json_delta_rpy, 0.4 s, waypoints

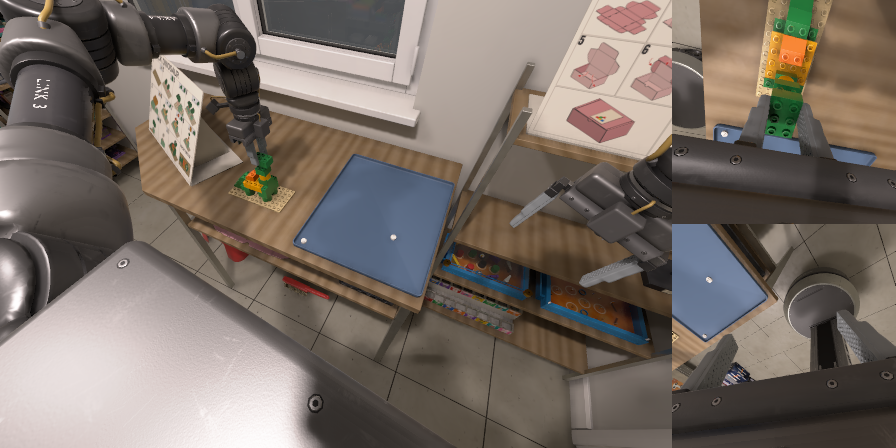R 468 -131 286, -5 21 -98, -32 -93 -18, 110. L 520 520 159, 0 0 -100, 100 10 0, 30. Camera 115 39 626, 53 31 -79, 51 -86 0

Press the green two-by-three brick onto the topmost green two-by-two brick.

{"right": {"position": {"x": 0.2, "y": 0.1, "z": 0.1}}, "left": {"position": {"x": 0.6, "y": 0.0, "z": -4.2}, "rotation": {"roll": 0.1, "pitch": 0.0, "yaw": -0.1}, "grip": 0.00}}
